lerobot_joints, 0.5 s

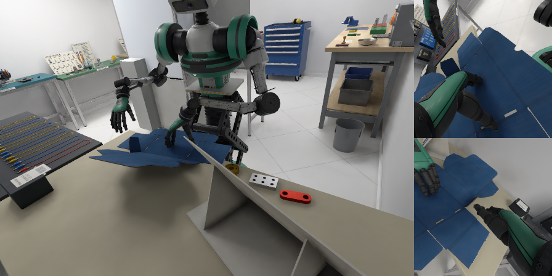R joints -21 40 18 129 60 -63 -9, 383 -278 883, 5 17 -98, 92 38 11, 17, tips 69 88 87, 30 116 117, 6 124 124, -19 117 119, -42 99 102. L joints 19 26 -41 118 39 -79 -35, 366 23 823, 15 15 -98, -13 98 13, 96, tips 15 12 123, 21 -106 124, 3 -106 125, -12 -107 122, -28 -104 102. Torso joints 284. Base. Camera 1004 575 1333, -72 -47 -51, -49 87 -11
{"right_j1.pos": -20.6, "right_j2.pos": 40.2, "right_j3.pos": 18.4, "right_j4.pos": 128.9, "right_j5.pos": 60.1, "right_j6.pos": -63.5, "right_j7.pos": -8.9, "right_grip.pos": 18, "right_thumb_x.pos": 69.1, "right_thumb_y.pos": 87.8, "right_thumb_z.pos": 86.8, "right_index_x.pos": 30.0, "right_index_y.pos": 116.0, "right_index_z.pos": 117.4, "right_middle_x.pos": 5.7, "right_middle_y.pos": 124.2, "right_middle_z.pos": 123.6, "right_ring_x.pos": -19.5, "right_ring_y.pos": 116.6, "right_ring_z.pos": 118.7, "right_little_x.pos": -42.4, "right_little_y.pos": 98.5, "right_little_z.pos": 102.3, "left_j1.pos": 19.3, "left_j2.pos": 26.4, "left_j3.pos": -41.3, "left_j4.pos": 117.9, "left_j5.pos": 39.4, "left_j6.pos": -79.3, "left_j7.pos": -35.1, "left_grip.pos": 100, "left_thumb_x.pos": 15.1, "left_thumb_y.pos": 12.3, "left_thumb_z.pos": 123.0, "left_index_x.pos": 20.8, "left_index_y.pos": -105.7, "left_index_z.pos": 124.2, "left_middle_x.pos": 3.0, "left_middle_y.pos": -106.3, "left_middle_z.pos": 125.0, "left_ring_x.pos": -12.5, "left_ring_y.pos": -106.9, "left_ring_z.pos": 121.6, "left_little_x.pos": -28.1, "left_little_y.pos": -104.4, "left_little_z.pos": 102.2, "t1.pos": 284.1, "forward.pos": 0.0, "left.pos": 0.0, "turn_left.pos": 0.0}

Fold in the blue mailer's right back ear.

{"right_j1.pos": -10.7, "right_j2.pos": 38.6, "right_j3.pos": 4.9, "right_j4.pos": 115.2, "right_j5.pos": 53.9, "right_j6.pos": -56.2, "right_j7.pos": -10.4, "right_grip.pos": 18, "right_thumb_x.pos": 69.2, "right_thumb_y.pos": 88.0, "right_thumb_z.pos": 87.1, "right_index_x.pos": 29.9, "right_index_y.pos": 116.5, "right_index_z.pos": 117.1, "right_middle_x.pos": 5.7, "right_middle_y.pos": 124.2, "right_middle_z.pos": 123.6, "right_ring_x.pos": -19.6, "right_ring_y.pos": 116.0, "right_ring_z.pos": 118.2, "right_little_x.pos": -42.4, "right_little_y.pos": 99.2, "right_little_z.pos": 102.5, "left_j1.pos": 19.5, "left_j2.pos": 26.3, "left_j3.pos": -41.5, "left_j4.pos": 117.7, "left_j5.pos": 39.2, "left_j6.pos": -79.6, "left_j7.pos": -35.0, "left_grip.pos": 100, "left_thumb_x.pos": 15.1, "left_thumb_y.pos": 12.0, "left_thumb_z.pos": 123.1, "left_index_x.pos": 21.0, "left_index_y.pos": -105.0, "left_index_z.pos": 124.1, "left_middle_x.pos": 3.6, "left_middle_y.pos": -106.2, "left_middle_z.pos": 125.3, "left_ring_x.pos": -12.5, "left_ring_y.pos": -106.9, "left_ring_z.pos": 121.5, "left_little_x.pos": -28.1, "left_little_y.pos": -104.4, "left_little_z.pos": 102.2, "t1.pos": 283.9, "forward.pos": -0.1, "left.pos": 0.0, "turn_left.pos": 0.0}
